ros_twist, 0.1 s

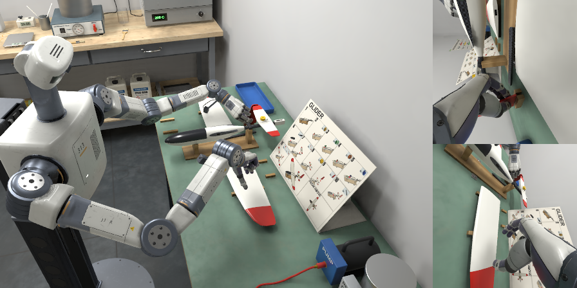R 616 122 118, 34 -6 -94, 15 99 -1, 64, tips 15 7 125, 23 86 125, 6 86 125, -10 40 66, -21 39 60. L 615 600 41, 75 24 -61, -34 94 -5, 0, tips 15 -40 124, 24 -54 126, 6 -55 125, -10 -41 61, -21 -40 56. Base. Camera 600 -806 1000, -8 78 -62, 100 9 -1

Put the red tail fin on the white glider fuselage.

right_twist: {linear: {x: 0.000, y: 0.000, z: 0.000}, angular: {x: 0.00, y: 0.00, z: 0.00}}
right_gripper: {position: 0.064}
right_thumb: {thumb_x: 0.000, thumb_y: 0.000, thumb_z: 0.000}
right_index: {index_x: 0.000, index_y: 0.000, index_z: 0.000}
right_middle: {middle_x: 0.000, middle_y: 0.000, middle_z: 0.000}
right_ring: {ring_x: 0.000, ring_y: 0.000, ring_z: 0.000}
right_little: {little_x: 0.000, little_y: 0.000, little_z: 0.000}
left_twist: {linear: {x: 0.000, y: 0.000, z: 0.039}, angular: {x: 0.00, y: 0.00, z: 0.00}}
left_gripper: {position: 0.000}
left_thumb: {thumb_x: 0.000, thumb_y: 0.000, thumb_z: 0.000}
left_index: {index_x: 0.000, index_y: 0.000, index_z: 0.000}
left_middle: {middle_x: 0.000, middle_y: 0.000, middle_z: 0.000}
left_ring: {ring_x: 0.000, ring_y: 0.000, ring_z: 0.000}
left_little: {little_x: 0.000, little_y: 0.000, little_z: 0.000}
cmd_vel: {linear: {x: 0.000, y: 0.000}, angular: {z: 0.00}}
